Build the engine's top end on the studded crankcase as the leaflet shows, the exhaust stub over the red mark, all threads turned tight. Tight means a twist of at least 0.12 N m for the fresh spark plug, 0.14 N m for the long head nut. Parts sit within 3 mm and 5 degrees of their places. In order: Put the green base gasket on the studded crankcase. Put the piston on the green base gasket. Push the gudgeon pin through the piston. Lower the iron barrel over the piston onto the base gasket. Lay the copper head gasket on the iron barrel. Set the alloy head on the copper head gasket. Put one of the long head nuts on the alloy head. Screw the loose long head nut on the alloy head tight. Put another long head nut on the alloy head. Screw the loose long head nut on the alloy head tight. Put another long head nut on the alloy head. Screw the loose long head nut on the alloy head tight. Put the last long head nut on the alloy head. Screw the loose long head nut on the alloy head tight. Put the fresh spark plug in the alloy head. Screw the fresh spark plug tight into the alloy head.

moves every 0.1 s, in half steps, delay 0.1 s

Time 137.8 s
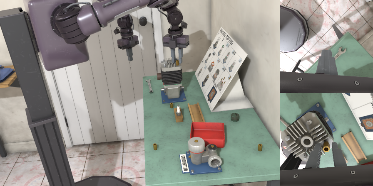C528 R528641580500600500596500472023e505543514 L469655639500600500578500562000e411551668

R497498498500384500500
R498498496500384500500
R500498497500384500500e493490510
R500498497500382500500e497500508
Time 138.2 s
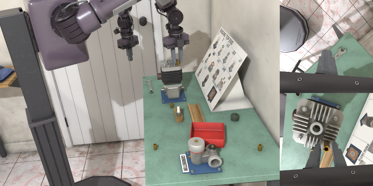C528 R528641580500600500583500556023e503538516 L469655639500600500578500562000e411551668

R498498496500382500500e499504504
R498500496502384501500e500506503
R498500496502384501500e499502504
R500498497501384498500e498500506
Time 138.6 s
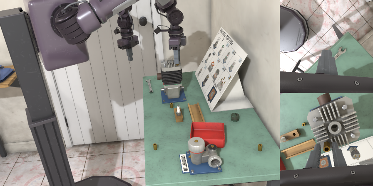C528 R528641580499600500508500600023e503537516 L469655639500600500578500562000e410551668

R498498499501384498500e501506506
R497498498500382500500e501506506
R500498497500382500500e500504507
R500500497500384500500e497500508
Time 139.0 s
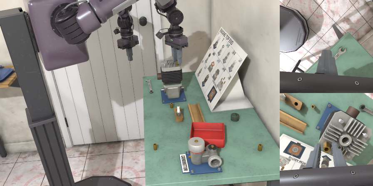C528 R528641580500600500427500569023e503537516 L469655639500600500578500562000e411551668

R498500496500384500500e498502506
R498498496502382501500e500504503
R500498497502384501500e502506501
R500498497501386498500e499502504
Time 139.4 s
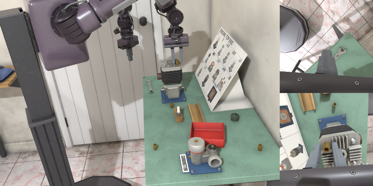C528 R528641580499600500401499487023e503537516 L469655639500600500578500562000e411551668

R498500496501396498500e502508504
R497498498500410500500e505516504
R500498497500434500500
R500498497500456500500
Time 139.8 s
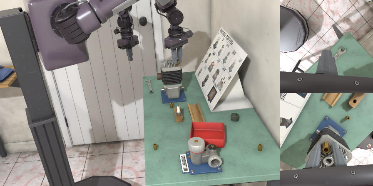C528 R528641580500600500435500424023e503538516 L469655639500600500578500562000e411551668

R497498498500478500500
hold
hold
R500498497500500500500
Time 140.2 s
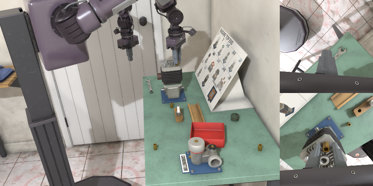C528 R528641580500600500447500415023e503537516 L469655639500600500578500562000e410551668

hold
R498500496500500500477
R498500496500502500500
R498498496500504500500
R500498497500508500500
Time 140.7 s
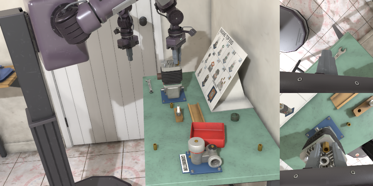C528 R528641580500600500446500416023e503537516 L469655639500600500578500562000e411551668

R500498497501516498500
R498500496501536498500
R498500496502558501500
R498500496502584501500
